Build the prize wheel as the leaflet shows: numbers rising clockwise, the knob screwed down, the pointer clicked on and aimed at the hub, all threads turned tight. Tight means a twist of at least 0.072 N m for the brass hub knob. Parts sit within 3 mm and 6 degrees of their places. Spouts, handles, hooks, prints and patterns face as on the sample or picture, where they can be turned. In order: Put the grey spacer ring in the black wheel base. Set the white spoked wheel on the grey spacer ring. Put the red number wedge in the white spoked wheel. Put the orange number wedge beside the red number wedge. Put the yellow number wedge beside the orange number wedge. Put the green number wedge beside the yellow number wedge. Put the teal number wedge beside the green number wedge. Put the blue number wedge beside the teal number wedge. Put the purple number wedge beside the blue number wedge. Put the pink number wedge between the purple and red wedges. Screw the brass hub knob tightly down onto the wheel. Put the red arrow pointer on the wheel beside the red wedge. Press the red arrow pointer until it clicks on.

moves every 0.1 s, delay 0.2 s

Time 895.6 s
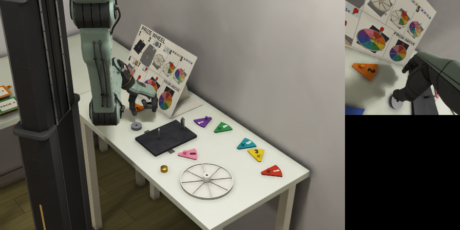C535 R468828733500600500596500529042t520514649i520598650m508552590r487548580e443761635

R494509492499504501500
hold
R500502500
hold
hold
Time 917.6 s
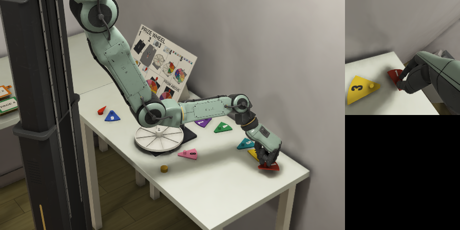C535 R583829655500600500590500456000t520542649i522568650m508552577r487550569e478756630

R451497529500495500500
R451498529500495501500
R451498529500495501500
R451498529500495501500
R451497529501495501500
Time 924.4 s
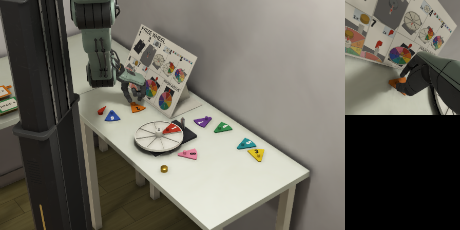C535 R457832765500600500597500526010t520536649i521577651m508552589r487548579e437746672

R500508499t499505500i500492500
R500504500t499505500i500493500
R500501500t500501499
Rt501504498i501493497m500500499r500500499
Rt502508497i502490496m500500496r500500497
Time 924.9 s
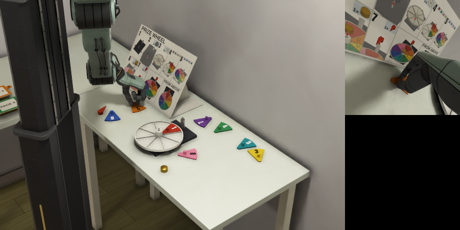C535 R457836764500600500597500526000t519542649i521568652m508552589r487548579e437745674

Rt501510497i501492496r500500496
Rt501511497i501492497m500500496
Rt501509498m500500496r500500497
Rm500500496r500500497
hold
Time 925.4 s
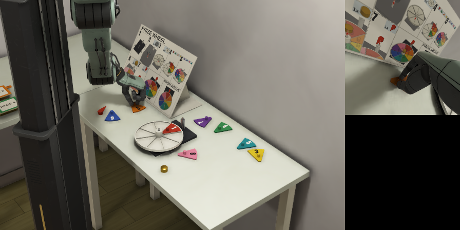C535 R457836764500600500597500526000t519542648i522567650m508552585r487548576e437745674

Rm500500496r500501497
R501499500
R504492499m500500496r500501497
R509486497500499500500
R519485491500496500500m500501497r500501497
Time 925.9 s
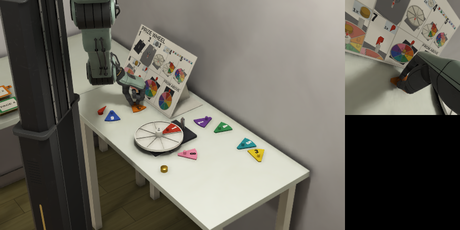C535 R457836764500600500597500526000t519542649i522567651m508553579r487549571e437745674

R528487485500494500500
R530489479500491500500
R526490475500488500500r499502499
R523490471500487500500
R522489467500485500500
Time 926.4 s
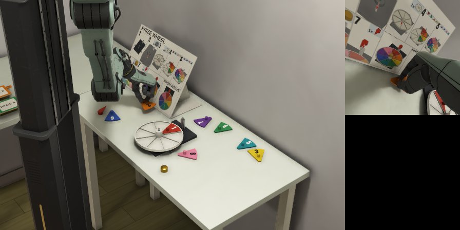C535 R469828757500600500593500537000t519542649i522567651m508554576r487550568e443753660

R521490462500483500500
R521490459500481500500
R522489457500480500500
R522488457500480499500
R521489459500482499500
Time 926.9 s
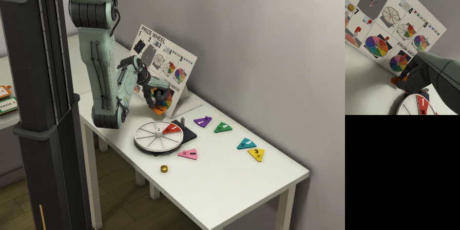C535 R480823740499600500579501561000t519542649i522567651m508554576r486552567e446762632

R519491461500483500500
R519493461500484500500
R519497459500485500500
R517503458500489500500
R513512460
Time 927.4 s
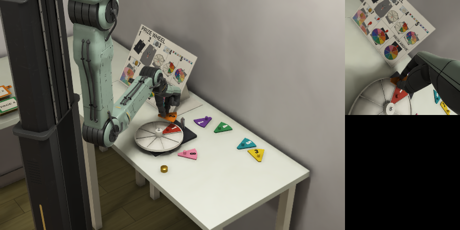C535 R492817715500600501552500586000t519542649i522567651m508554576r486552567e442763611

R509520467499501499500
R504521481499503499500
R502517492
R500509498499501500500
hold
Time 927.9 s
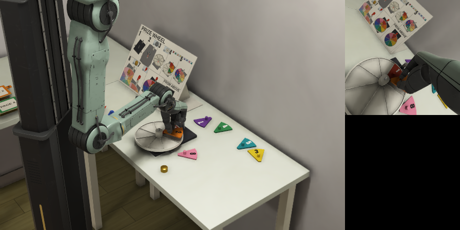C535 R497824698500600501547499588000t519542649i522567651m508554576r486552567e433762603

R500500500
hold
hold
R500502500
R501504500500501500500
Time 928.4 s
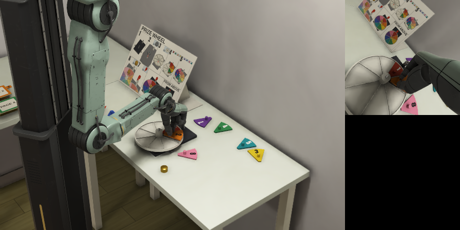C535 R498826698500600500548500588000t519542649i522567651m508554576r486552567e433762603

R500504500
R499503500
R498503500t502509498
R496502500
R495501501
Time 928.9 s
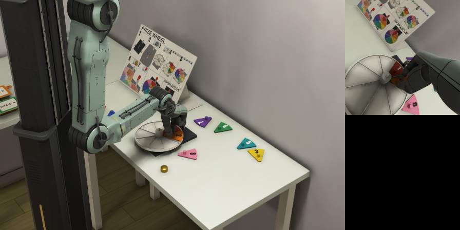C535 R498828698500600500549500587000t519542649i522567651m508554576r486552567e433762603

R495501501500499500500
R499500501
R503500500500498500500
hold
hold
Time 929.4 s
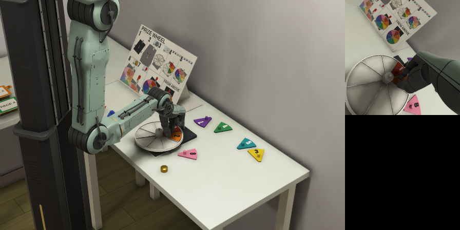C535 R496828698500600500548500588000t520543649i522568651m508554576r486552567e433762602

hold
hold
hold
Rt501504499i501495499
R500499500t500501500i500499500
Rt500499500i500501500
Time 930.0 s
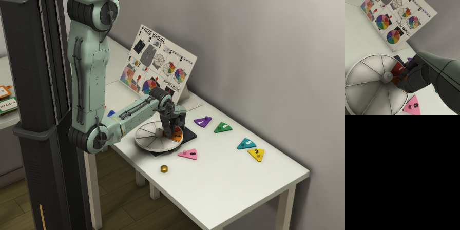C535 R497828698500600500547500588000t520543649i522568651m508554576r486552567e433762602

Rt500499500
Rt500499500i500501500
R500498500t500499500i500501500
R500491500t500495499i499505499m500500501r500500501
R503485499500502500500t500493500i499508499m500500502r500498505
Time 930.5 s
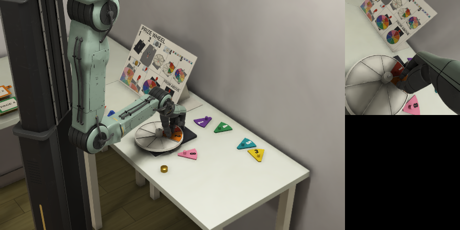C535 R497828698500600500547500588002t519541649i521570651m508554576r486552567e433762602

R516486496500509500500m500499509r500499506
R530491492500517500500t500498500i499504500m500499506r500499506
R540497490500523500500m500497506r501499506
R545502488500527500500i500499500m500498505r501498505
R547503488499528500500r500498505
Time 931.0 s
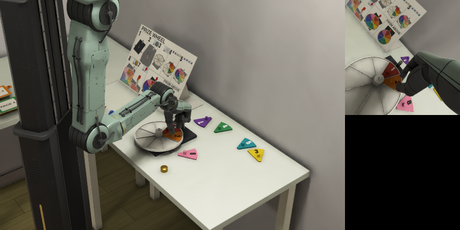C535 R503822696500600500558500581011t519535649i521578650m509552582r486551573e434762604

R546503487499528499500r500499503
R547503487499528499500m499501502
R547503487499528499500
R547503488499528499500
R547503488499528499500m500501501
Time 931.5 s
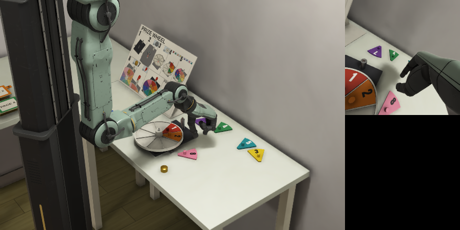C535 R528824689499600500591501542009t519535649i521577650m508550587r487548580e441763613

R547503488499527499500m500501501
R547503487499528499500
R547503487499528499500m500501501
R547502488499528499500
R546502488499527499500
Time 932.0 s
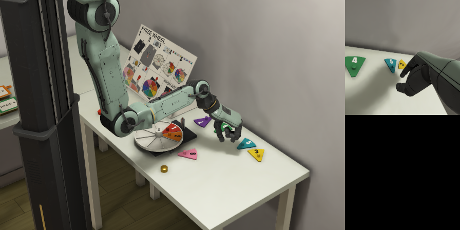C535 R554826682499600500600501490010t519535649i521577650m508552589r487548580e457762626

R543503488499526499500
R535506491500525500500
R526508494500523500500
R516508495499520499500
R506509498499516499500
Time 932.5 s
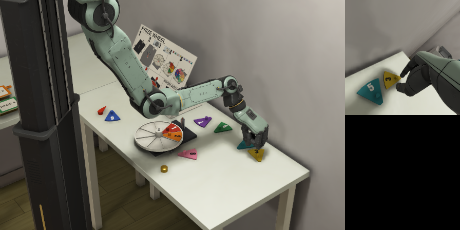C535 R576827676500600500585501447010t519535649i521577650m508552590r487548580e481753641

R500507500499511500500
R499503500
R500501500500501500500
R500500500
hold
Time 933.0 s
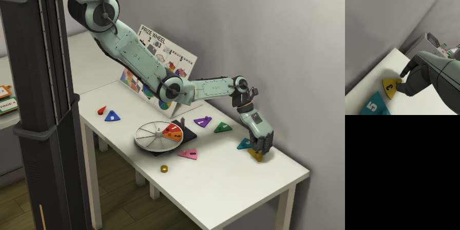C535 R581832675500600500565500424010t519535649i521577650m508552590r487548580e492745649

hold
R500504500t500501500i500498500
R500509500t500505500i501495500
R500510499i501495500
R499508499t500504500i501494500
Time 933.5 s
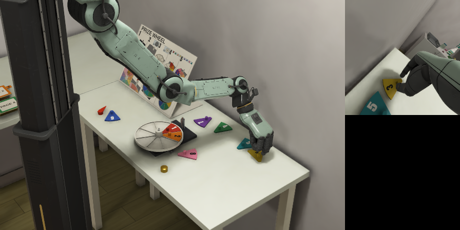C535 R581832675500600500565500424010t519535649i521577650m508552590r487548580e492744649

R499505500t500504500i500495500
Rt500504500i500495500
Rt500504500i501494500
Rt500502499i500496499
Rt500505498i501493497m500500497r500500497
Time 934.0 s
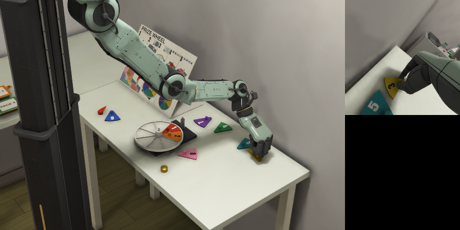C535 R581836675500600500565500424001t520541649i522570651m508552590r487548580e494743651

Rt501507497i501493496m500499496r500500496
Rt501509497i501492497
Rt501509498m500500496r500500496
Rm500500496
Rm500500496r500500497
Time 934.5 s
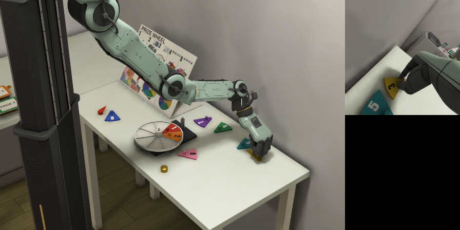C535 R581836675500600500565500424000t519542648i522568650m508552586r487548576e494743651

R501498500500499500500t501508498m500500496r500501497
R501492500500493500500
R500486500500487500500m500500496r500501497
R497482499500483500500
R496480499500481500500m500501497r500501497
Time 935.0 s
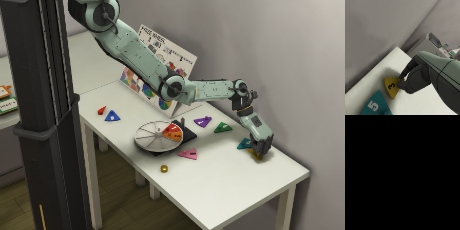C535 R582835675500600500569500427000t519542649i522568650m508552581r487549571e492745649

R494481500500479500500
R490482502501475500500
R484485503501471500500m500501498r500501499
R477490503500470500500
R472495504500471500500
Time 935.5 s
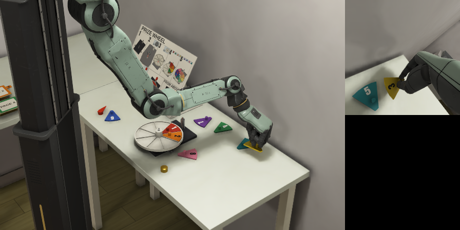C535 R579825675500600500589500454000t519542649i522568650m508553577r487550568e478755638

R470499505501471500500
R469500505501470500500
R468501505500470500500
R467501506500470500500
R467501506501470501500
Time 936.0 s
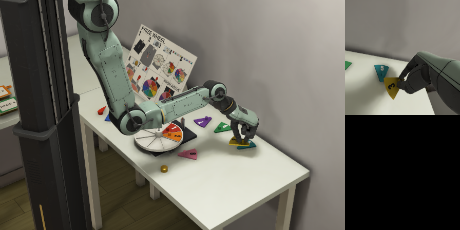C535 R564821678500600500599500514000t519542649i522568650m508554575r487551567e460761625

R468501505501471501500
R468501505501471501500
R467502505500470501500
R467501506500470501500
R468501506500470502500
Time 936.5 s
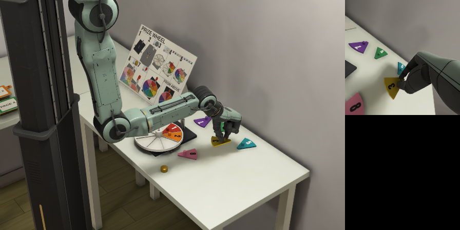C535 R546821681501600500576499565000t519542649i522568650m508554575r487551567e449763618

R468501506500470502500
R467502505500470502500
R467502505500470502500
R467501506500470502500
R467501506500470502500
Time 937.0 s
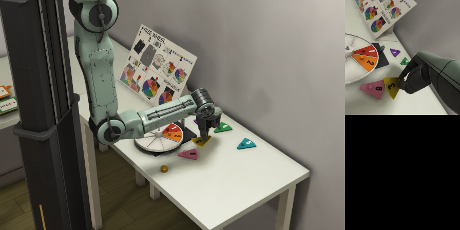C535 R528821684501600499529500596000t519542649i522568650m508554575r487551567e446763617

R468501505500470502500
R468501505500470502500
R467501506500470501500
R467501506499470501500
R468501506499470502500
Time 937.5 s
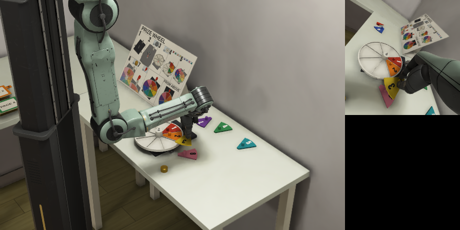C535 R510821687501600500472500596000t519542649i522568650m508554575r487551567e448763618

R470502505499471502500
R474504504499471502500
R484507502499470501500
R493510501499471501500
R498509501499476502500
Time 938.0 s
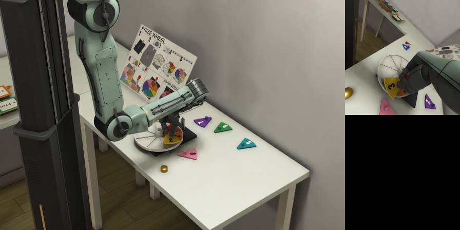C535 R494822690501600500425501567000t519542649i522568650m508554575r487551567e451763621

R500507500499483501500
R500503500500492501500
hold
R500500499500500500500
hold
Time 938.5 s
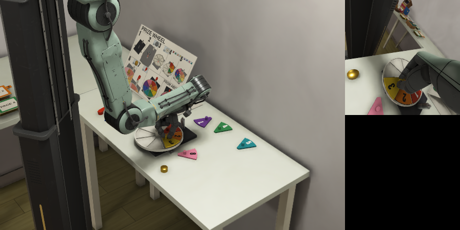C535 R492826690500600500406500534000t519542649i522568650m508554575r487551567e458761628

hold
R500503500
R499505500
R499505500
R500504500
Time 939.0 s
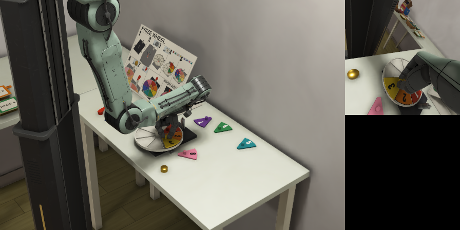C535 R492826690500600500406500534000t519542649i522568650m508554575r487551567e458761628

R499502502
R498501503
R497501504500499500500
R497501504
R500501501500498500500
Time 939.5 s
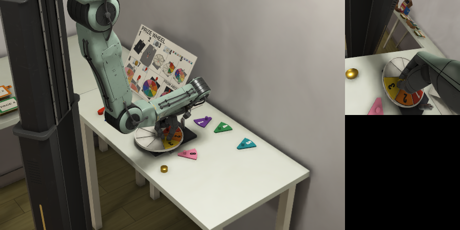C535 R492828691500600500406500534000t519543648i522568650m508554575r487551567e459761629

R502500499500498500500
R502500499
R501500499
hold
hold
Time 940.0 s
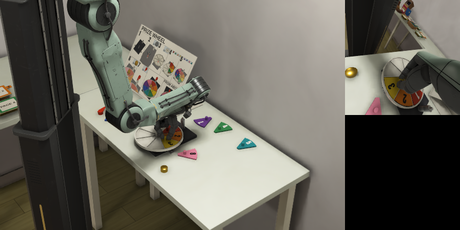C535 R491828691500600500405500531000t519542649i522568650m508554575r487551567e459761629

hold
Rt501504499i501496499
R500499500t499500500i500499500
Rt500499500i500501500
Rt500499500
Rt500499500i500501500
R500498500i500501500
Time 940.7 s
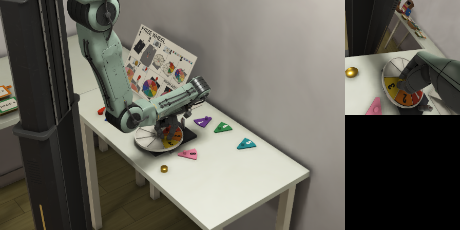C535 R492828691500600500405500531002t519541649i522569651m508554575r487551567e459761629

R501490500t500495500i499506500m500500501r500500501
R504483502500501500500t500494500i499507500m500500502r500498506
R518487510500509500500t500495500m500498509r500499506
R534496518500517500500t500499500m500499506r500499506
R546503524500522500500m500499509r500499506
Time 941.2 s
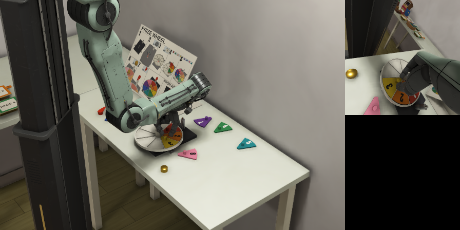C535 R493823692500600500406500534010t519536649i521575650m508554577r487550571e459761629

R551507527500525500500m500500506r500499506
R553508528500527500500m500500506r500499504
R553507528500527499500
R552506527501526499500
R552507527501526498500r500500501
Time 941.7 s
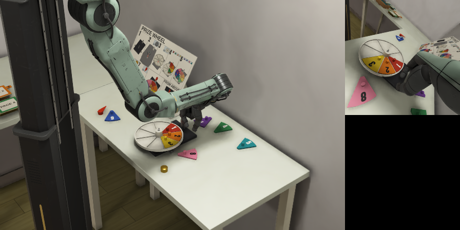C535 R519826706499600499430500571010t519536649i521577651m508552588r487549579e474756638

R548507525501524498500
R541506521501521499500
R528508515501515499500
R516509508500508498500
R506506503500503498500
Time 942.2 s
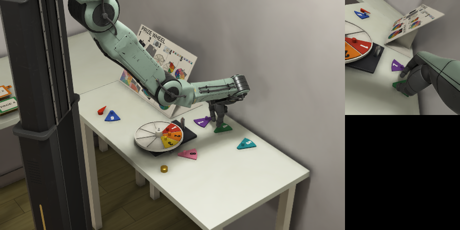C535 R544830719498600500467500594010t519536649i521577651m508552589r487549580e491746647

R501502501
hold
hold
hold
R500505500t500504500i500495500
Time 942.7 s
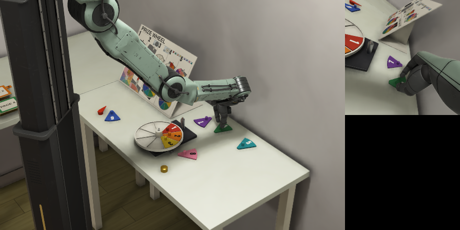C535 R547832720500600500471500596010t519536649i521577651m508552589r487549580e494744649

R499509500t501505500i501493500
R499510500t501505500i501493500
R500508501t500505500i501493500
R500504500t500505500i501493500
Rt500500499i501496500
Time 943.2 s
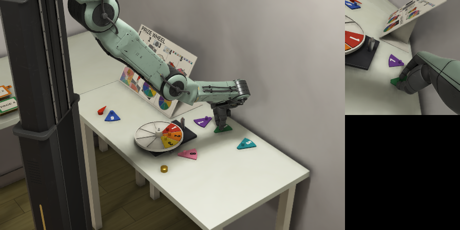C535 R547835721500600500471500596002t520541649i522570651m508552589r487549580e495742650

Rt500504499i501495498r500500499
Rt501508497i501491496m500500496r500500496
R500501500i501493497
Rt501510497i501492497m500500496r500500496
Rt501509498m500500496r500500497
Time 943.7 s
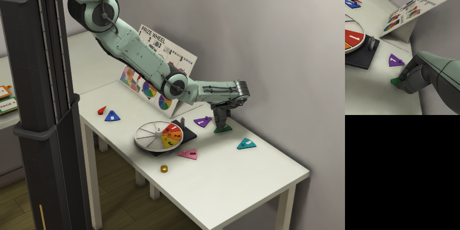C535 R547836721500600500471500596000t520542649i522567650m508553587r487549578e496742650

Ri501491497m500500496r500500497
Rm500500496r500500497
Rm500500496r500501497
R500499500500501500500
R500493500500506500500m500500497r500501497
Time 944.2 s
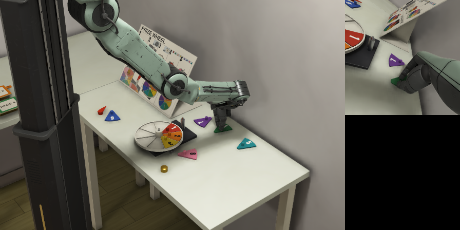C535 R547836721500600500471500596000t520542649i522567650m508553581r487549573e496742650

R500487500500512500500m500501497r500501497
R497483498500516500500
R494483497500517500500
R492484496500517500500r500501499
R487487494500520500500
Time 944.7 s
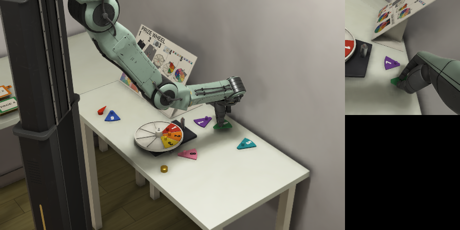C535 R546830720500600500490500599000t520542649i522567650m508554576r487550569e488748645

R480491490500523500500
R475493487500524500500
R472494485500524500500
R471496485500525499500
R471497486500524500500
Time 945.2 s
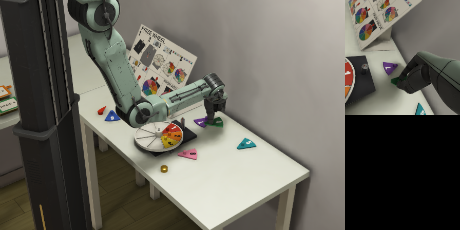C535 R536824715500600500531500595000t520542649i522567650m508554576r487551568e467759633

R472497486500523500500
R473498486500523500500
R473498486500523500500
R474497486500522500500
R474497487499522501500
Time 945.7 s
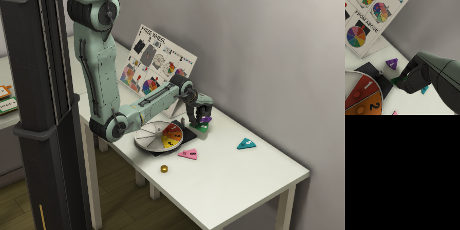C535 R521822707500600500569500572000t520542649i522567650m508554576r487551568e447763619

R474497487499522501500
R473497487500523500500
R472497486500524500500
R471496484499526501500
R469496483499527501500
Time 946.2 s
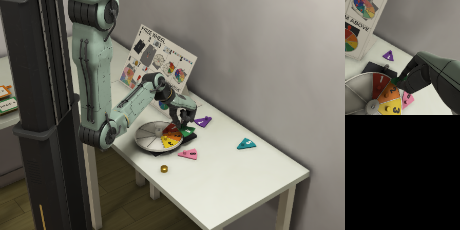C535 R506820699501600501593499536000t520542649i522567650m508554576r487551568e440763608

R467497483499528501500
R467498484499529501500
R469501486499529501500
R477510489499529502500
R485517493499527502500
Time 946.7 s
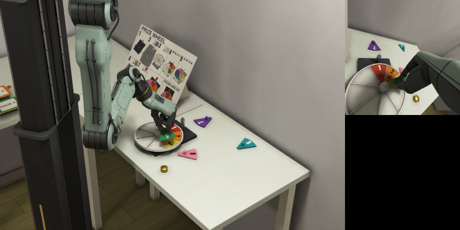C535 R489818690502600501599499484000t520542649i522567650m508554576r487551568e442763605

R492518497499521502500
R497515499499514502500
R500509500499507501500
hold
hold
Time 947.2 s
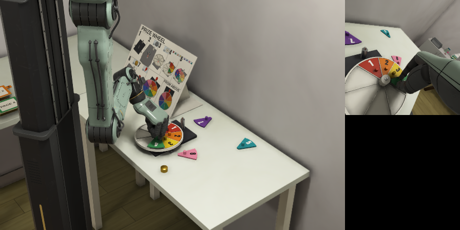C535 R483825687501600501586500449000t520542649i522567650m508554576r487551568e444763614

hold
hold
R499501500
R498501499
R498502499
R499504500
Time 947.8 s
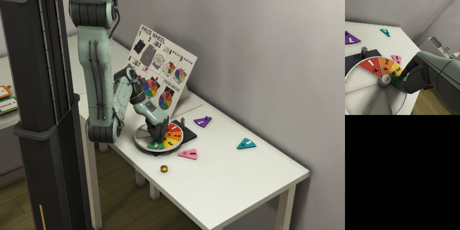C535 R483826688500600500585500447000t520542649i522567650m508554576r487551568e444763615

R500505501
R500504501
R501502502
R501501504
R501501505
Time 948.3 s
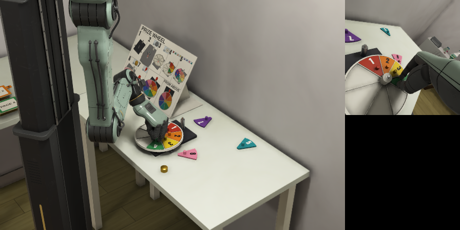C535 R483828688500600500585500448000t519542649i522567650m508554576r487551568e444763615

R500501504500499500500
R500501501
R500501498
R500501497
hold
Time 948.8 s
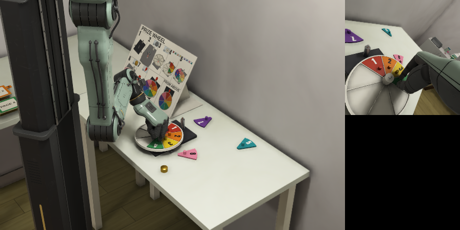C535 R483828689500600500586500448000t519542649i522568650m508554576r487551568e444763616

hold
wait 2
R500500500t501504499i501496499
R500499500t500499500i500499500
Ri500501500
Rt500499500
